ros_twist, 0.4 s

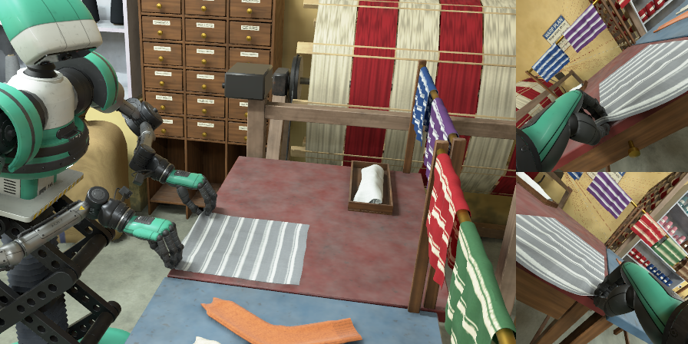R 423 -127 817, 43 0 -90, 90 -1 43, 0, tips 15 35 124, 21 50 125, 3 50 125, -13 47 122, -28 48 110. L 423 125 816, 42 0 -91, -91 0 -42, 7, tips 15 -37 123, 21 -58 125, 4 -60 124, -13 -56 122, -28 -58 109. Base. Camera 796 -1200 1513, -15 91 -39, 98 18 3

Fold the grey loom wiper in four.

right_twist: {linear: {x: 0.000, y: 0.000, z: 0.000}, angular: {x: 0.00, y: 0.00, z: 0.00}}
right_gripper: {position: 0.000}
right_thumb: {thumb_x: 0.000, thumb_y: 0.000, thumb_z: 0.000}
right_index: {index_x: 0.000, index_y: 0.000, index_z: 0.000}
right_middle: {middle_x: 0.000, middle_y: 0.000, middle_z: 0.000}
right_ring: {ring_x: 0.000, ring_y: 0.000, ring_z: 0.000}
right_little: {little_x: 0.000, little_y: 0.000, little_z: 0.000}
left_twist: {linear: {x: 0.000, y: 0.000, z: 0.000}, angular: {x: 0.00, y: 0.00, z: 0.00}}
left_gripper: {position: 0.000}
left_thumb: {thumb_x: 0.000, thumb_y: -0.004, thumb_z: 0.000}
left_index: {index_x: 0.000, index_y: 0.002, index_z: 0.000}
left_middle: {middle_x: 0.000, middle_y: 0.003, middle_z: 0.000}
left_ring: {ring_x: 0.000, ring_y: 0.002, ring_z: 0.000}
left_little: {little_x: 0.000, little_y: 0.002, little_z: 0.000}
cmd_vel: {linear: {x: 0.000, y: 0.000}, angular: {z: 0.000}}
